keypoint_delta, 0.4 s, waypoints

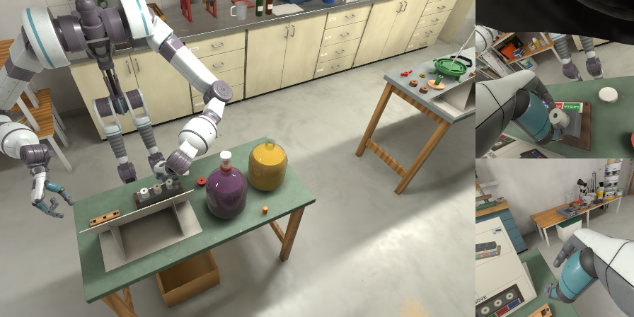R -698 1021 656, 63 75 -20, -30 0 -95, 24, tips 21 27 153, 22 89 155, 8 54 93. L -315 1089 849, 0 100 0, 87 0 -50, 23, tips 22 -27 153, 22 -88 155, 9 -54 90. Base. Camera 1185, 1 74 68, 100 -1 0

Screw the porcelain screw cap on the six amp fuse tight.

R500500500501500504499500496t500499500i500500500m500500500 L499467501511500506490500493t499505500i499496500m499499502 B500500500
